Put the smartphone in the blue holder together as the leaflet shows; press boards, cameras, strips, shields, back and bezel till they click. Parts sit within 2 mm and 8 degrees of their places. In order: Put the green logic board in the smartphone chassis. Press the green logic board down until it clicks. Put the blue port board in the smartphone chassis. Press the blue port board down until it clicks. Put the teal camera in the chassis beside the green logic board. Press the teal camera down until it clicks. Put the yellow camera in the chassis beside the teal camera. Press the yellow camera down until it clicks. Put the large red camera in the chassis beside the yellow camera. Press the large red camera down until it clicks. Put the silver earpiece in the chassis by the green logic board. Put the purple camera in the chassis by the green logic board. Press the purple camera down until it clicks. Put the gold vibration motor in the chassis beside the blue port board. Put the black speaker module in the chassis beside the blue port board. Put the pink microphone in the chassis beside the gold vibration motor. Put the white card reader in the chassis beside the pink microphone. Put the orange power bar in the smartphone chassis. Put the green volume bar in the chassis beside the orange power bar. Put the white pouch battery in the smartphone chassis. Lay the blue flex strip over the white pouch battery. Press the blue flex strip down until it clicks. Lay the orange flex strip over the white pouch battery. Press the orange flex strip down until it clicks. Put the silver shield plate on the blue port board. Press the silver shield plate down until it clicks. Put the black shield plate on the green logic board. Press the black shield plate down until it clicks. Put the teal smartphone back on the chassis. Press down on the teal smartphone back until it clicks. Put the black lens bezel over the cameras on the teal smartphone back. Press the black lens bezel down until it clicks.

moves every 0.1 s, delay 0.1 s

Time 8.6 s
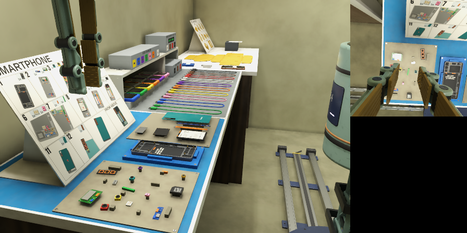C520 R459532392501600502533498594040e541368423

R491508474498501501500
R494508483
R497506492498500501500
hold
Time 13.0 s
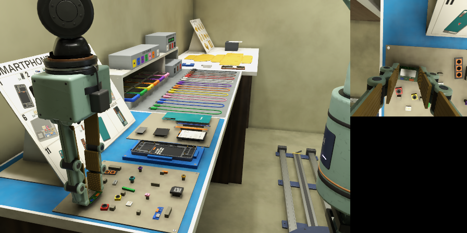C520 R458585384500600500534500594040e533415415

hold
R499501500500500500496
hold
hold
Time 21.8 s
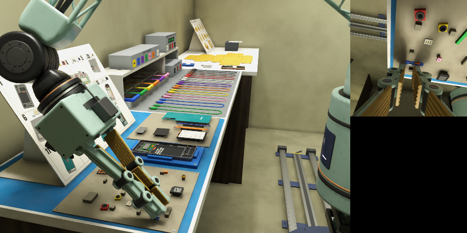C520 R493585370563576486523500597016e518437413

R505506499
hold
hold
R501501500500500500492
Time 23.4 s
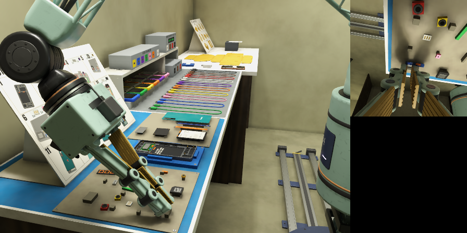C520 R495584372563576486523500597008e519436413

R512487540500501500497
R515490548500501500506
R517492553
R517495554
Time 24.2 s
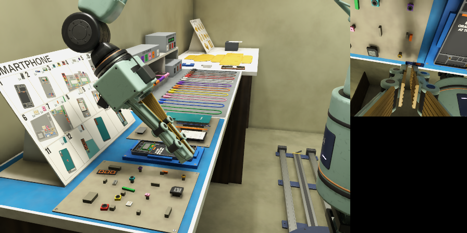C520 R508578411562576482526502597008e524418438

R513505543
R510508533
R507509524
R504509512
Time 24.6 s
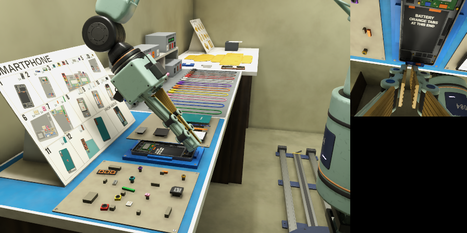C520 R513580428562576482527501596008e524416449

R501507504501499500500
R500505500
hold
hold
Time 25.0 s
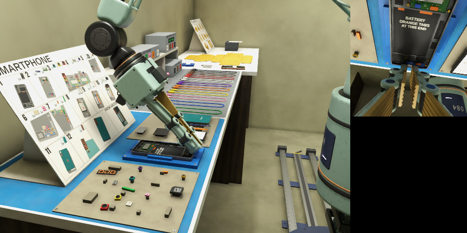C520 R514583430563576483526500597008e522418450

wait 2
R500500500500500500510
R500500500500500500503
hold
R500498500
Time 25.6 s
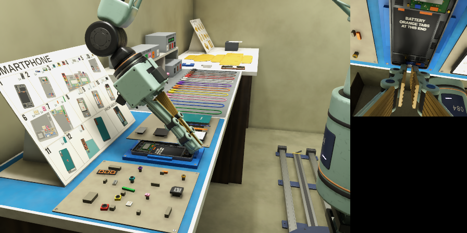C520 R514583430562576483526500597013e522418450

R499498501502500506485
R498500502505500517500
R498500502507500526500
R497500503508500529500
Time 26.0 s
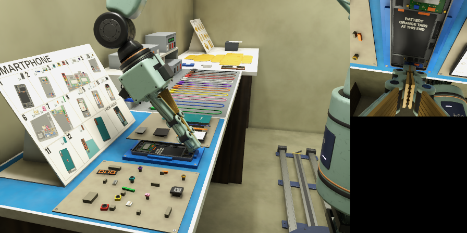C520 R513583430551585486526500597000e527412449

R496500504508500530500
R496501504508500529500
R496501504508500528500
R497502501506500519500
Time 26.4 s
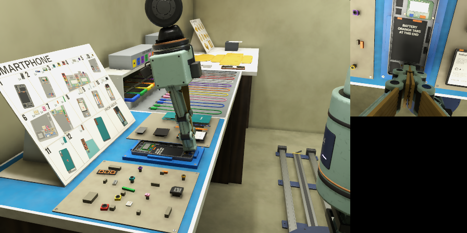C520 R512584432513599496526500597000e546394445

R499500498503500509500
hold
R500501500
R500503500
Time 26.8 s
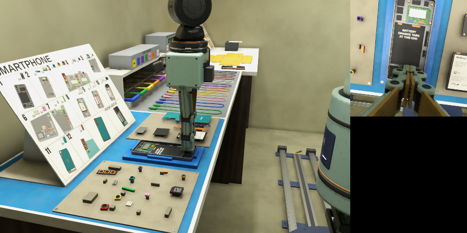C520 R511584432500600500526500596000e553389441

R500505500
R500504500
R500506500
R500508500
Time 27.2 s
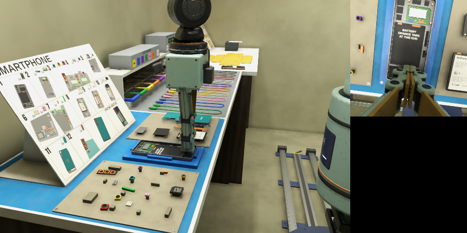C520 R511585432500600500526500596000e552390441

R500509500
R500510500
R500512500
hold
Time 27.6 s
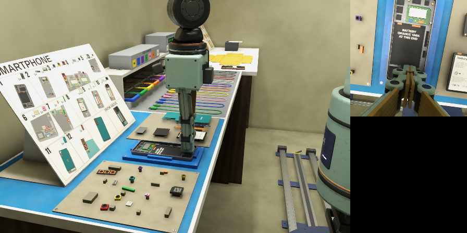C520 R511585432501600500526500597000e551390441

hold
hold
R501503500
R499494498
R491486490
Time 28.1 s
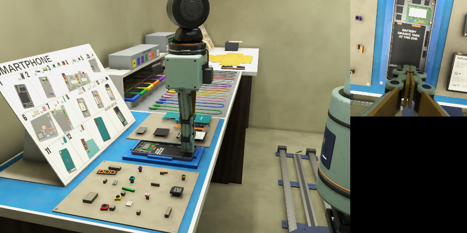C520 R511585432501600500526500596000e551390441

R480482481500500500518
R470487472
R464493466
R462498463
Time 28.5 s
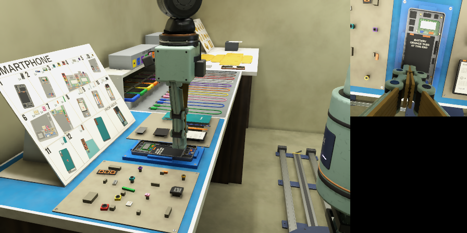C520 R504579425500600500526500596002e554389438

R461500463
R463504465
R466506467
R473509473
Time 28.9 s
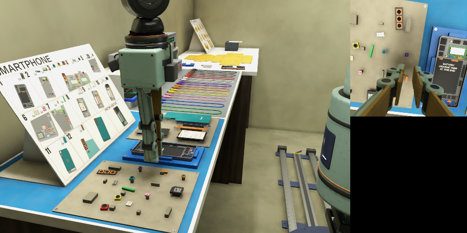C520 R488579410502600501526499596018e548396429

R478510479
R486511487
R493510493
R497507497
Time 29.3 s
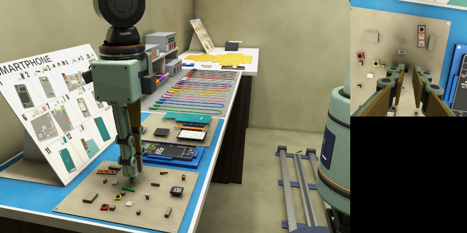C520 R478583400502600501526499596018e542403424

hold
hold
hold
hold
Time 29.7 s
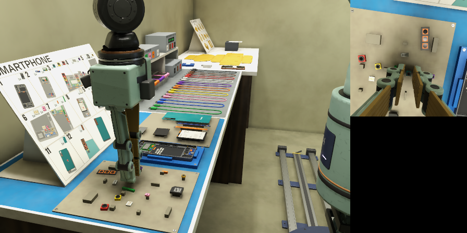C520 R478585400501600500526500596018e541404423

R500501500500499500500
R500502500500498500500
R499502500
R500502500
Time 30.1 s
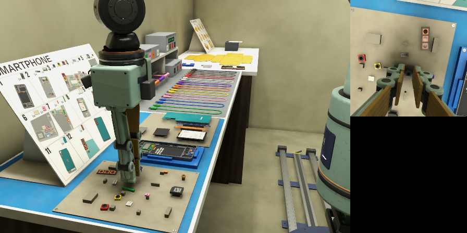C520 R478585400500600500525500597018e541404423

hold
R500501500500500500490
hold
hold
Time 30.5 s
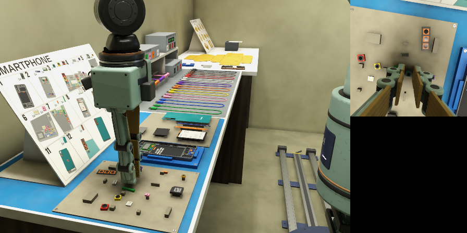C520 R478586400500600500525500597018e541404423

hold
hold
hold
R500498500
R500495501
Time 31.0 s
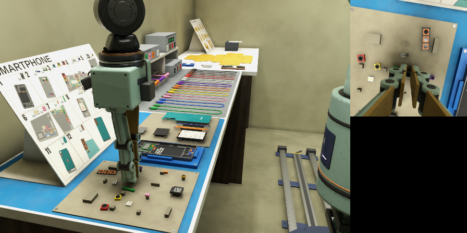C520 R477586400500600500525500597009e541404423

R501489505
R502485512
R504485524
R506488535
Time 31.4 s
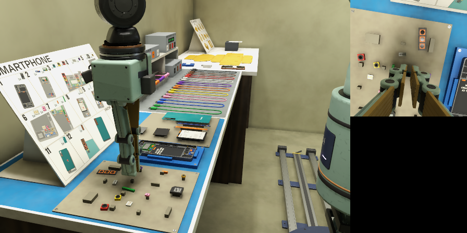C520 R478582402500600500525500597009e543401425

R508493544500501500500
R508497546
R507503543
R506506536501501499500
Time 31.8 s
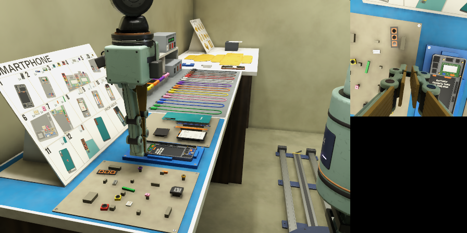C520 R481578419499600499525501597009e545396436

R504510526
R503513516
R502511508
R500506502
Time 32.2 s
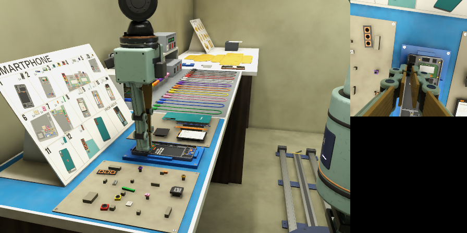C520 R483582430500600499526501596009e543397443

hold
hold
hold
R500501500
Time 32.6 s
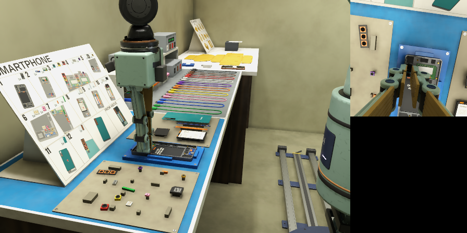C520 R483583431500600500526500596009e542398443

hold
hold
hold
R500500500500500500503
hold
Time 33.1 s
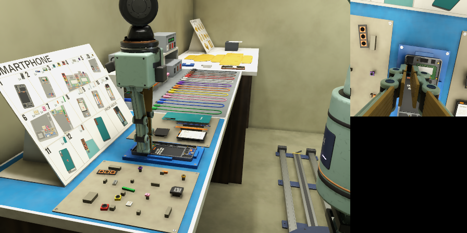C520 R483584431500600500526500596009e542398443

hold
R500498500
R500498501500500500488
R501498502
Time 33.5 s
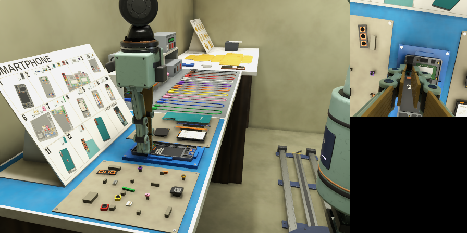C520 R483583431500600500526500596012e542398443

R501500503
hold
R499501500
R499502500
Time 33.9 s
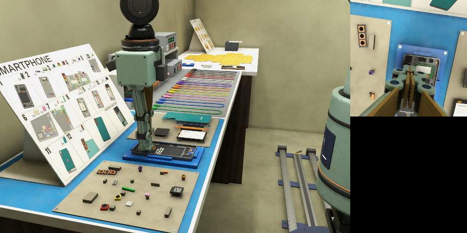C520 R483583432500600500526500596000e543397443

R500504500
R500504500
R500504500
R500506500
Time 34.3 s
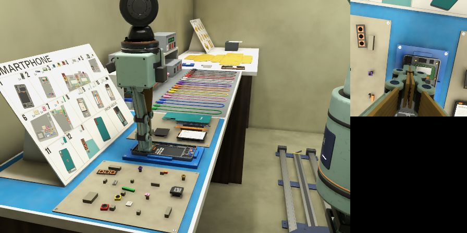C520 R483584432500600500526500596000e542398443

R500507500
R501509500
R500509500
hold
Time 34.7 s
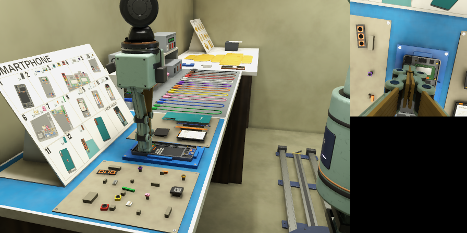C520 R483584432500600500526500597000e541398443

hold
hold
R501503500
R500497498
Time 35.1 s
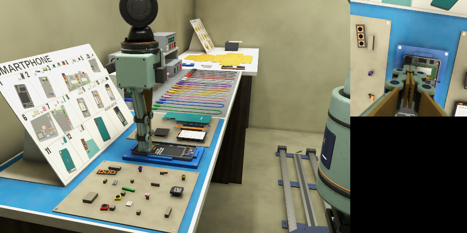C520 R483584432500600500526500597000e541398443

R498491490500499500500
R494486480500497500520
R491487468501495500500
R489491460501493500500
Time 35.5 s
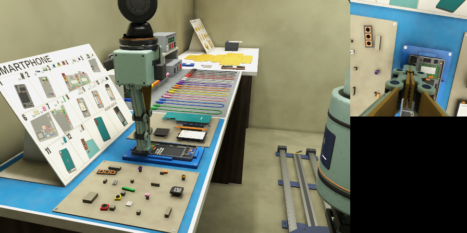C520 R482581428500600499524501597000e543397441

R487496454500492500500
R487498453499492500500
R487501453499492500500
R487502454499492500500
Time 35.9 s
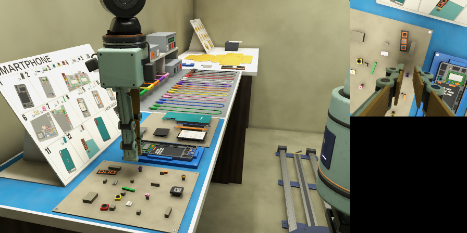C520 R477578410500600501514499599020e544399430

R488505457499493501500
R490506462498494501500
R491508469498495501500
R492509476498496501500
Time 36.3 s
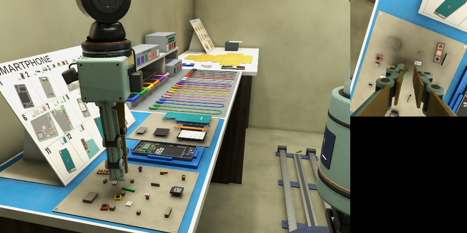C520 R472580392501600502504498600020e541405419

R496511484
R498509491498499501500
R499505497499499500500
hold
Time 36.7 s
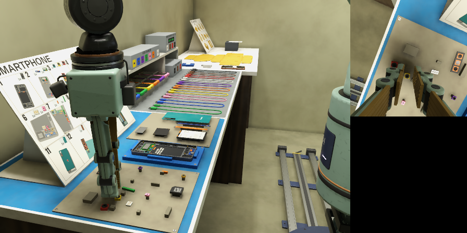C520 R470584384500600501500499600020e539409414

R500501500
hold
hold
hold
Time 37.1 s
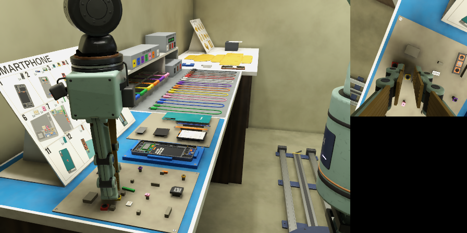C520 R470585384500600500499500600020e539410414

R500501500
R500503500
R500506500500501500500
R500509500
hold
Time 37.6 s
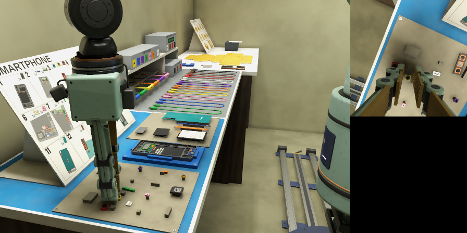C520 R470586384500600500500500600020e538410414

R500502500
hold
R500500500499500501489
hold
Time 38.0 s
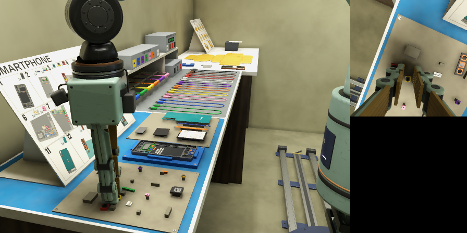C520 R470587384500600500500500600020e537411414

R500500500500500500500
hold
hold
R500500500
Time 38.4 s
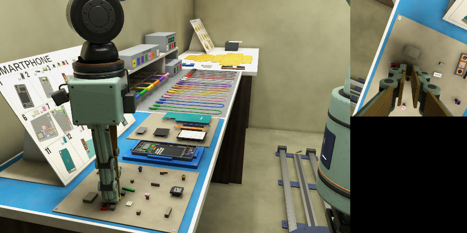C520 R470587384500600500500500600011e537411414

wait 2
R500496500
R500491501
R502485509500501500500
R503483519500503500500
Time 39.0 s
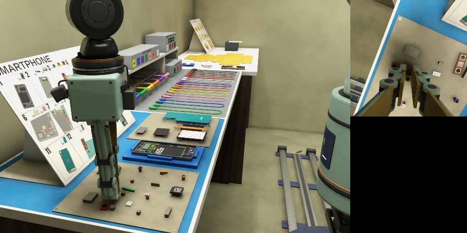C520 R470585384500600500500500600011e538410414

R505484533500505500500
R507488544500507500500
R508493551500508499500
R508496552500509499500
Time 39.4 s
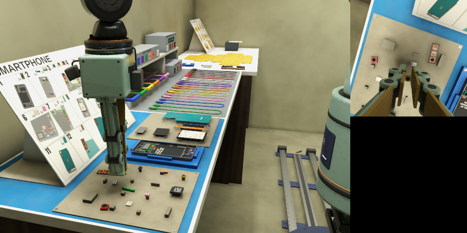C520 R472579399499600499508501600011e542403423

R508499553501509499500
R508501551501508499500
R507503546501507499500
R507506540502506499500
